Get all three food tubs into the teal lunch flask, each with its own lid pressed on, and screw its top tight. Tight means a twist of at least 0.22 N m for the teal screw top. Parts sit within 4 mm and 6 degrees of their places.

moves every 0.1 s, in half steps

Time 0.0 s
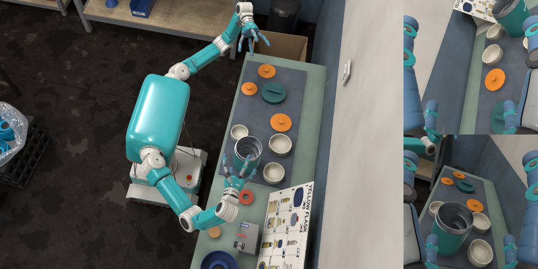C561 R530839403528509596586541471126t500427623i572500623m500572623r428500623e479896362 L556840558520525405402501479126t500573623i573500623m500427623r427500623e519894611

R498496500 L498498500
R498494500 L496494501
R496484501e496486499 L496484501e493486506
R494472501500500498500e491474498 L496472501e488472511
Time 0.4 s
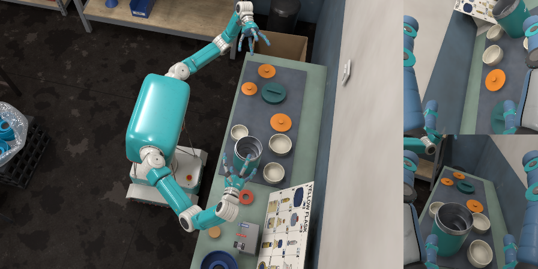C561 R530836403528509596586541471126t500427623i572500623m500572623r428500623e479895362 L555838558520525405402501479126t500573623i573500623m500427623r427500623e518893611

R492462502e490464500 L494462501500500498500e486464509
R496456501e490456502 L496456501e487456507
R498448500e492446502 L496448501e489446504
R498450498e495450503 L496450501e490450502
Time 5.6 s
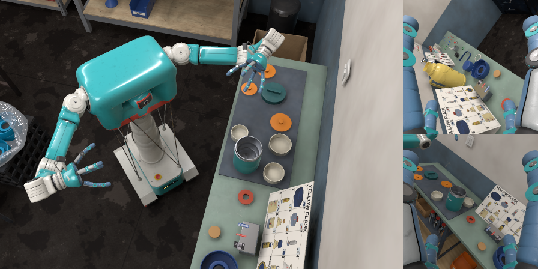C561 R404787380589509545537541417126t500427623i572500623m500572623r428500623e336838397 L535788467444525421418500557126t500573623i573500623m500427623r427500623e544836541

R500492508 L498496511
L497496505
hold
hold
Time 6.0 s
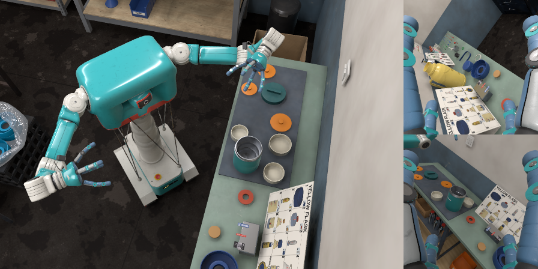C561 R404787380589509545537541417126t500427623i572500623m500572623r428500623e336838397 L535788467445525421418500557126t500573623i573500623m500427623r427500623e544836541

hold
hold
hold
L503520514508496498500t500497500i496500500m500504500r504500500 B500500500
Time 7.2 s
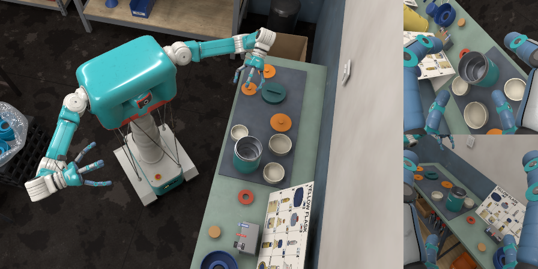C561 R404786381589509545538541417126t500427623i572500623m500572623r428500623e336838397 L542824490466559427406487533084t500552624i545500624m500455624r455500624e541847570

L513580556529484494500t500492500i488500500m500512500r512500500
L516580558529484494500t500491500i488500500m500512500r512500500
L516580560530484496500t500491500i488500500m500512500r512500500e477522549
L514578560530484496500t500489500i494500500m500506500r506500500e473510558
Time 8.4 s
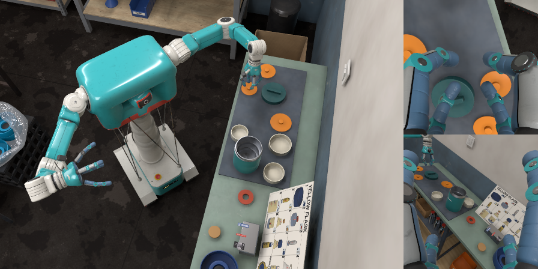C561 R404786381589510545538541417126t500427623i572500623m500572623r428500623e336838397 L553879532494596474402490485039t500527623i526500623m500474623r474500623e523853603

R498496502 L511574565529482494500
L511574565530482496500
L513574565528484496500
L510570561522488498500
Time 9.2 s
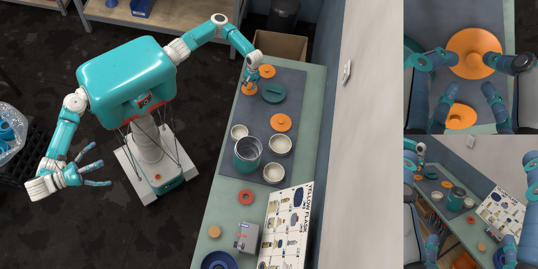C561 R404786381589510545538541417126t500427623i572500623m500572623r428500623e336838397 L557913557500600500405500469039t500526623i526500623m500474623r474500623e512857613

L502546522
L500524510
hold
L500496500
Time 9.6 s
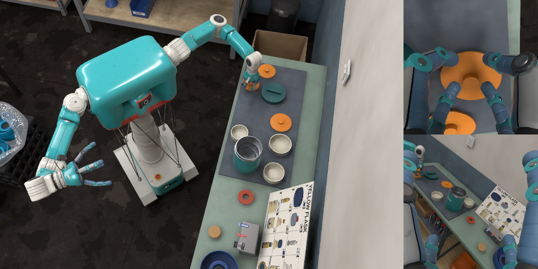C561 R404786381589509545538541417126t500427623i572500623m500572623r428500623e336838397 L558918559500600500405500469039t500526623i526500623m500474623r474500623e510860614

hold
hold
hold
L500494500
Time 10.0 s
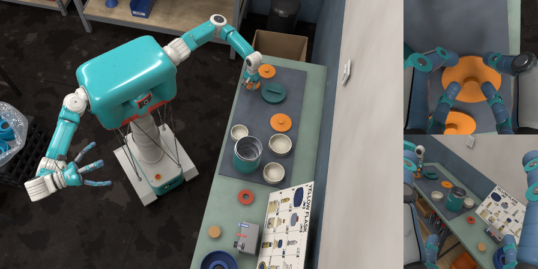C561 R404786381589509545538541417126t500427623i572500623m500572623r428500623e336838397 L558918559500600500405500469039t500526623i526500623m500474623r474500623e510860614

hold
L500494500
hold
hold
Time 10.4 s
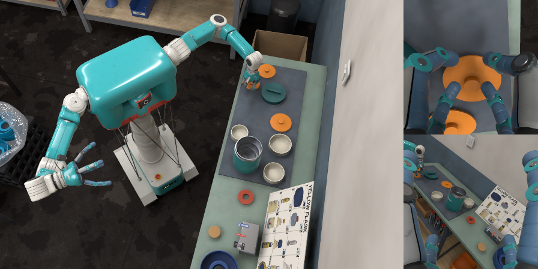C561 R404786381589509545538541417126t500427623i572500623m500572623r428500623e336838397 L558918559500600500405500469039t500526623i526500623m500474623r474500623e511859614

hold
L508490521
L517484542
L519492545
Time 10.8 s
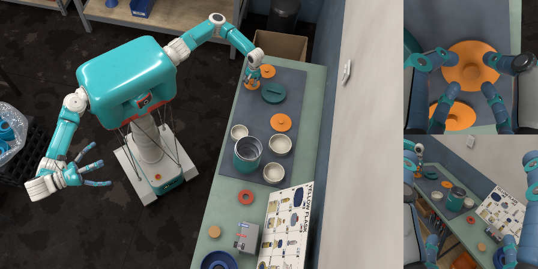C561 R404786381589509545538541417126t500427623i572500623m500572623r428500623e336838397 L560916565500600500405500469039t500526623i526500623m500474623r474500623e509858615

L516504538
L510504520
L504500507
hold
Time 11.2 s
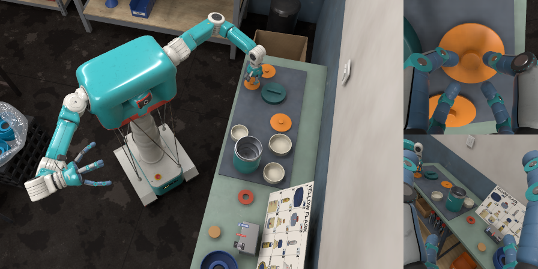C561 R404786381589509545538541417126t500427623i572500623m500572623r428500623e336838397 L562917568500600500405500469039t500526623i526500623m500474623r474500623e508858616

hold
hold
L498512500
L498524500
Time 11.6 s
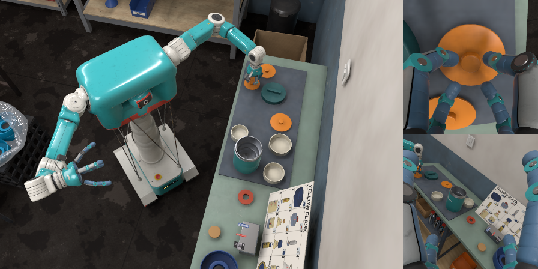C561 R404786381589509545538541417126t500427623i572500623m500572623r428500623e336838397 L562919568500600500405500469039t500526623i526500623m500474623r474500623e508859616

L500524500
L500518500
L500512500
L498508500
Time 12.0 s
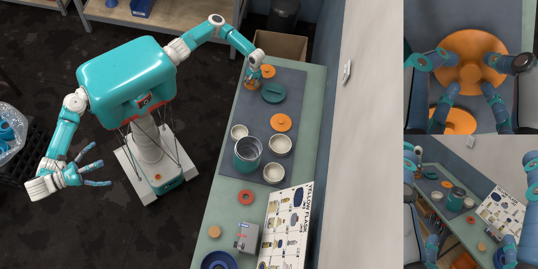C561 R404786381589509545538541417126t500427623i572500623m500572623r428500623e336838397 L562924568500600500405500469039t500526623i526500623m500474623r474500623e508861615

hold
L500498502
hold
hold
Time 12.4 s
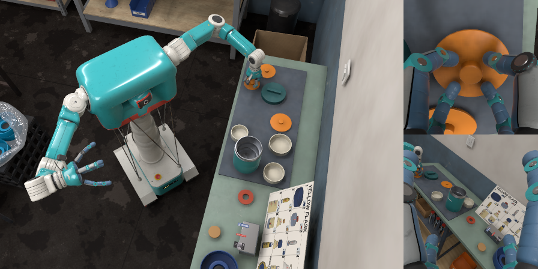C561 R404786381589509545538541417126t500427623i572500623m500572623r428500623e336838397 L562924568500600500405500469039t500526623i526500623m500474623r474500623e508861615

Lt500496500i496500500m500504500r504500500
Lt500495500
Lt500495500i496500500m500504500r504500500
Lt500495500i496500500m500504500r504500500
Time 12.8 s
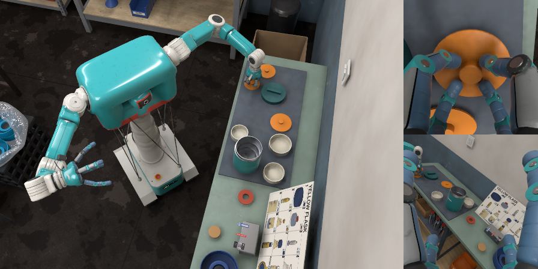C561 R404786381589509545538541417126t500427623i572500623m500572623r428500623e336838397 L562924568500600500405500469030t500521623i523500623m500477623r477500623e508861615

Lt500495500i496500500m500504500r504500500
Lt500495500i496500500m500504500r504500500
Lt500495500i495500500m500505500r505500500
Lt500498500i495500500m500502500r505500500
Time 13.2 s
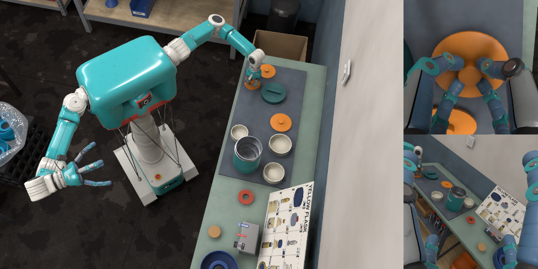C561 R404786381589509545538541417126t500427623i572500623m500572623r428500623e336838397 L562924568500600500405500469023t500517624i519500623m500480624r482500623e508861615

L498494500t500500499i500500499m500500499r505500500
L498482498500502500500t500493496i492500496m500509496r507500496
L499464494500506500500t500484491i479500488m500522488r520500488
L494442481500510500500t500477486i469500479m500532479r530500479
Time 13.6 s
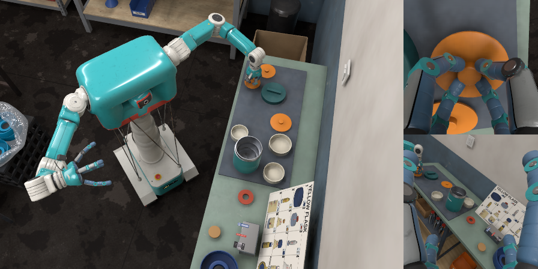C561 R404786381589509545538541417126t500427623i572500623m500572623r428500623e336838397 L562919567500600500404500472019t500515622i517500622m500482622r484500622e508859616

L489430464500514500500t500476485i468500477m500533477r531500477
L482434440500516500500i468500478m500532478r530500478
L478446421500518500500i469500478e537486472
L476462409500518500500
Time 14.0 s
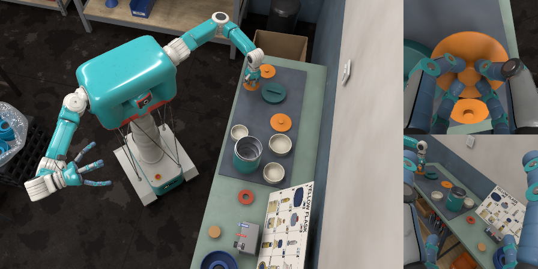C561 R404786381589509545538541417126t500427623i572500623m500572623r428500623e336838397 L558906552501600500401501484019t500514622i517500622m500482622r484500622e514854612

L475474405500518500500
L474482403500518502500
L472490402500518502500
L474496403498518500500
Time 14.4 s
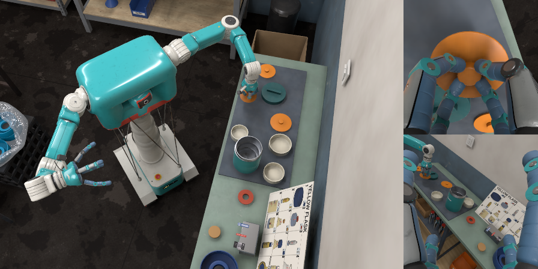C561 R404786381589510545538541417126t500427623i572500623m500572623r428500623e336838397 L552904531500600501400500498018t500514622i517500622m500482622r484500622e526848600

L475498405498518500500
L475500405498518500500e542518426
L475504407498516500500e535550420
L475508405498518500500
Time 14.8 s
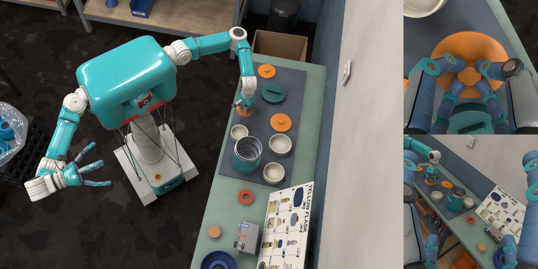C561 R404786381589510545538541417126t500427623i572500623m500572623r428500623e336838397 L546905510500600501401500511018t500514622i517500622m500482622r484500622e535852583

L472510404498518500500
L472512404498518498500
L476516409500518498500
L481518428500512500500
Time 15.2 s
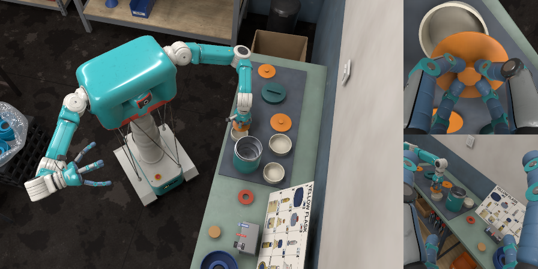C561 R404786381589510545538541417126t500427623i572500623m500572623r428500623e336838397 L541909489500600501403500525018t500514622i517500622m500482622r484500622e539863563

L486516452
R498496502 L491510477
hold
hold
hold
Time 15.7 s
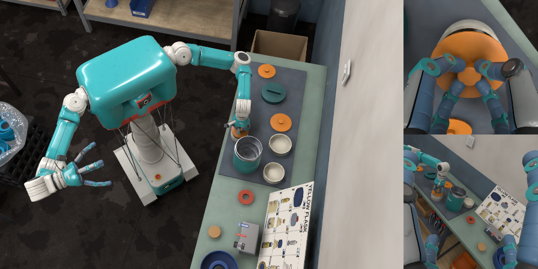C561 R404786381589509545538541417126t500427623i572500623m500572623r428500623e336838397 L539912484500600500403500525018t500514622i517500622m500482622r484500622e539867556

hold
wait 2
L499496504
hold
hold
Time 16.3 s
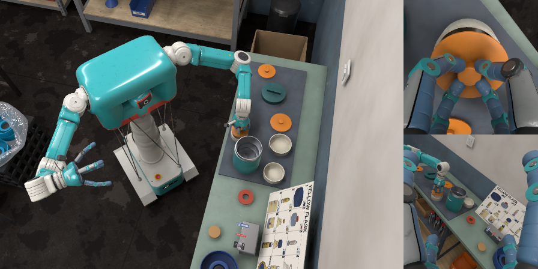C561 R404786381589509545538541417126t500427623i572500623m500572623r428500623e336838397 L540912485500600500403500525018t500514622i517500622m500482622r484500622e539867557

L500496500
hold
L500502498
L497510496
L497514496
L500516500
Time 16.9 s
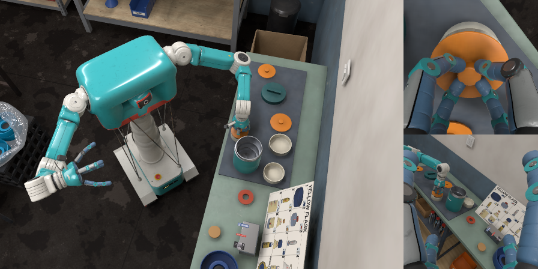C561 R404786381589509545538541417126t500427623i572500623m500572623r428500623e336838397 L539914484500600500403500525018t500514622i517500622m500482622r484500622e539868556

L500516502t500478486m501532477
L498516502m501532477
L498514500m501532477
L498518500500502500500m501532478
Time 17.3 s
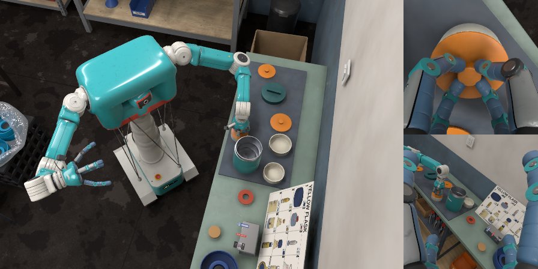C561 R404786381589509545538541417126t500427623i572500623m500572623r428500623e336838397 L539917484500600500403500525018t500514622i517500622m500482622r485500622e538869556

L500520500
hold
hold
L500504502
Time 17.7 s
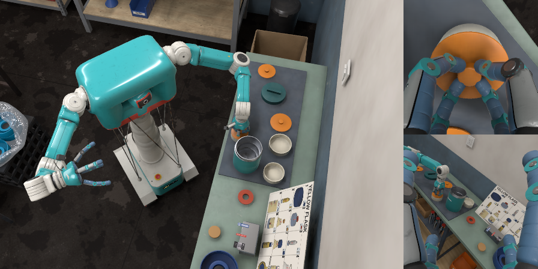C561 R403786381589509545538541417126t500427623i572500623m500572623r428500623e336838397 L539917484500600500403500526018t500514622i517500622m500482622r484500622e538869556

L500486502
L498464502e504492497
L498440500e507480496
L498418498e519442494
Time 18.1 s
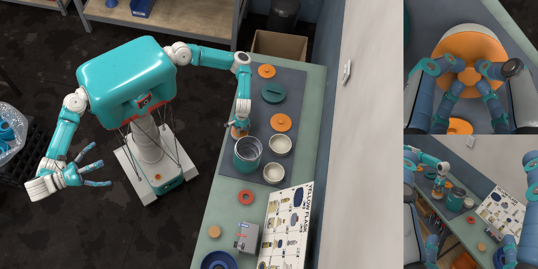C561 R404786381589509545538541417126t500427623i572500623m500572623r428500623e336838397 L539909484500600500403500526018t500514622i517500622m500482622r485500622e539867556

L502400498e525414491
L503392493e520414488
L502392487e515414483
L502394479e510420469
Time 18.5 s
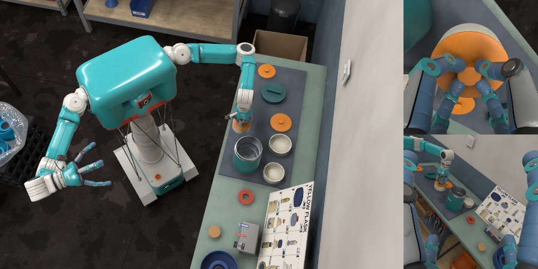C561 R404786381589509545538541417126t500427623i572500623m500572623r428500623e336838397 L540886481500600500403500526018t500514622i517500622m500482622r485500622e544848553

L506398468e506430458
L509408451t500477485e501434445
Re500498500 L511420434e494436432
Re502500500 L514440418e489444416
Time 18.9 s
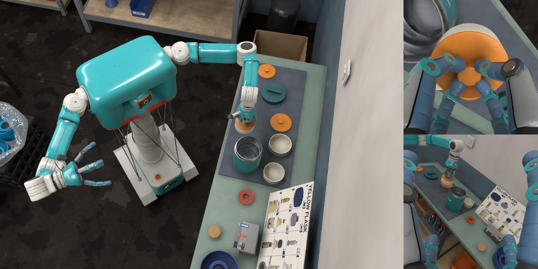C561 R404786381589510545538541417126t500427623i572500623m500572623r428500623e336838397 L542868469500600500403500526018t500514622i517500622m500482622r485500622e544833541

L516464407e483470404
L517490403
L516514409
L511528434
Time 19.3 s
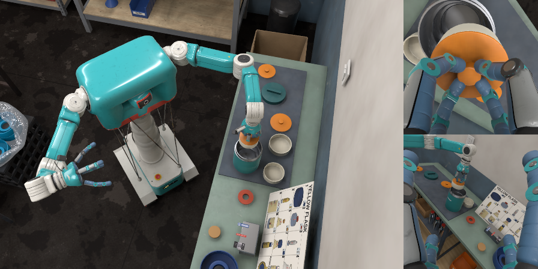C561 R404786380589509545538541417126t500427623i572500623m500572623r428500623e336838397 L546867448499600501403499526018t500514622i517500622m500482622r485500622e539830520

L505532462
L501520485
hold
L500498500
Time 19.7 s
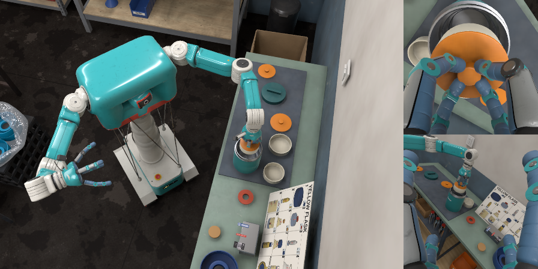C561 R404786381589509545538541417126t500427623i572500623m500572623r428500623e336838397 L546871445500600500403500526018t500514622i517500622m500482622r485500622e537832516

hold
hold
hold
L498506502
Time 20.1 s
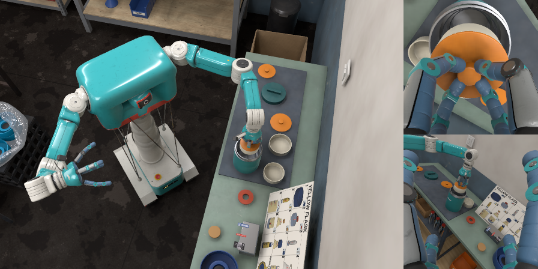C561 R404786381589509545538541417126t500427623i572500623m500572623r428500623e337838397 L546872445500600500403500526018t500514622i517500622m500482622r485500622e537832515

L498518502
L498536502
L498552502
L498566500
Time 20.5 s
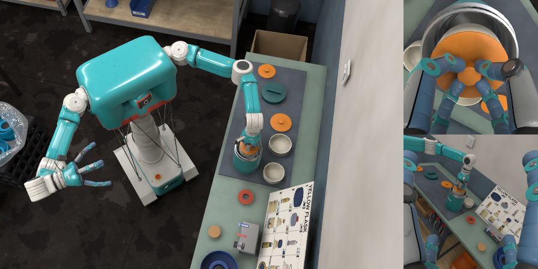C561 R404786381589509545538541417126t500427623i572500623m500572623r428500623e337838397 L546882445500600500403500526018t500514622i517500622m500482622r485500622e537836516

L500574502
L500578502
L498578500
L498576500
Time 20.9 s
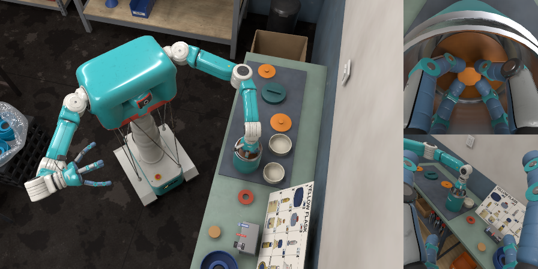C561 R404786381589510545538541417126t500427623i572500623m500572623r428500623e337838397 L546899445500600500403500526018t500514622i517500622m500482622r485500622e537844517

L498570502
L500552502
L498534502
L498522502
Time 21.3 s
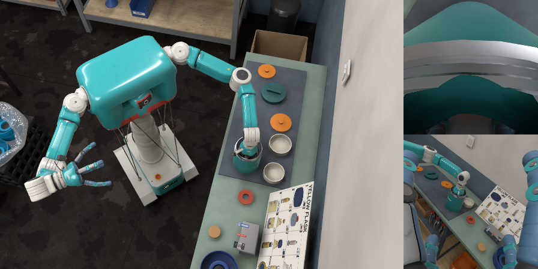C561 R404786381589509545538541417126t500427623i572500623m500572623r428500623e337838397 L546911445500600500403500526018t500514622i517500622m500482622r485500622e537850517

L498518502
L500508500
hold
hold
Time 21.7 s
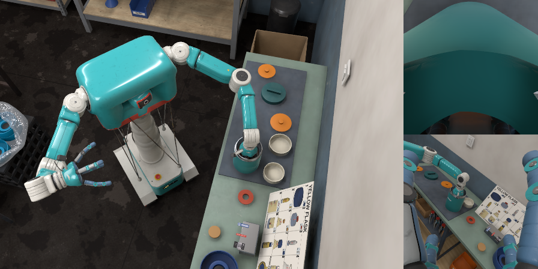C561 R404786381589509545538541417126t500427623i572500623m500572623r428500623e337838397 L546913445500600500403500526018t500514622i517500622m500482622r485500622e536851516

L498496502
Lt500482490i475500485m500526485r524500485
Lt500494497i491500496m500510496r509500496
Lt500501500i501500500m500499500r499500500
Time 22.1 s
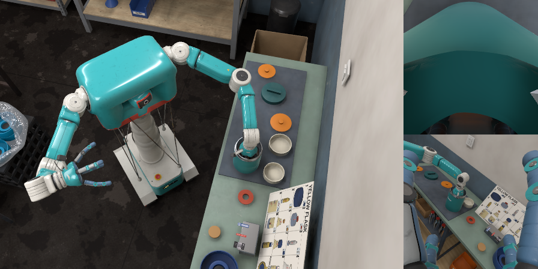C561 R404786381589509545538541417126t500427623i572500623m500572623r428500623e337838397 L546913445500600500403500526020t500515623i518500623m500482623r484500622e536851516

Lt500502500i502500500m500498500r498500500
Lt500503500i502500500m500497500r497500500
Li502500499m500498499
hold
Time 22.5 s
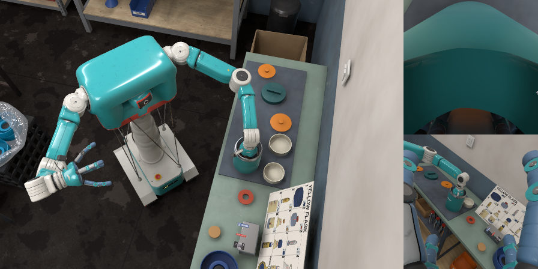C561 R404786380589509545538541417126t500427623i572500623m500572623r428500623e337838397 L546913445500600500403500526023t500517623i520500622m500480622r482500622e536851516

Lt500503500r498500500
Lm500497500
Li502500501r497500500
Lt500504500m500496500
